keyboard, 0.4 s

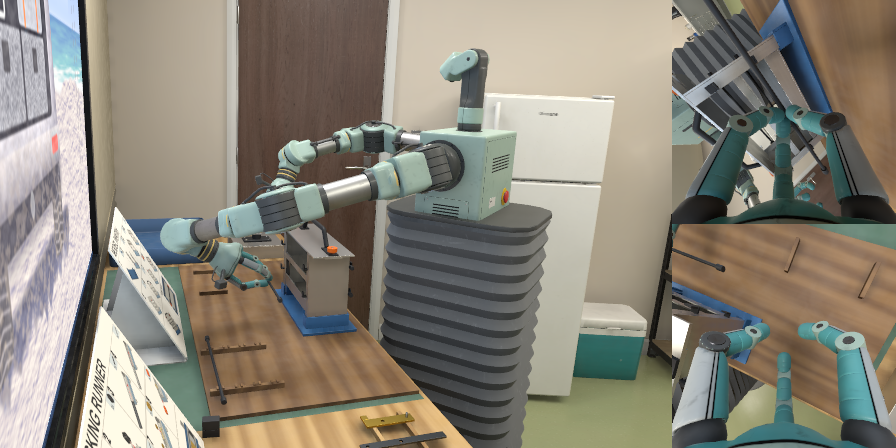R -183 429 1709, -26 87 -43, -20 38 90, 38, tips 0 -27 146, 23 14 146, -24 14 146. L -157 484 1396, 83 49 27, -47 87 -15, 2, tips 0 11 147, 6 -5 146, -6 -5 146. Base. Camera 611, 1 23 97, 100 -4 0

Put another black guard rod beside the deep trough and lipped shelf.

L> d26 f3 w39 i1 l5 x2
